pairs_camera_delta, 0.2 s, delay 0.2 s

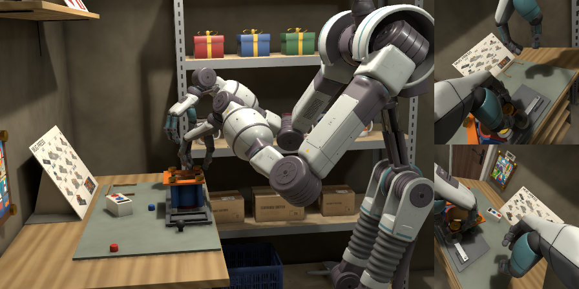R -134 -29 2027, 3 98 21, -86 13 -49, 34, tips 21 30 153, 34 85 155, 9 85 154. L -69 70 1874, -1 97 22, 96 7 -26, 34, tips 21 -31 153, 34 -85 154, 9 -85 155. Base. Camera 623, -3 -98 -22

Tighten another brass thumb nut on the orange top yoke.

R: position x=+0 y=+0 z=+0 grip=+1 thumb thumb_x=+0 thumb_y=+0 thumb_z=+0 middle middle_x=+0 middle_y=+0 middle_z=+0 | L: position x=+1 y=+2 z=+3 grip=-13 thumb thumb_x=+0 thumb_y=-8 thumb_z=+0 index index_x=+0 index_y=+6 index_z=+0 middle middle_x=+0 middle_y=+7 middle_z=+0 | base forward=+0 left=+0 turn_left=+0.0
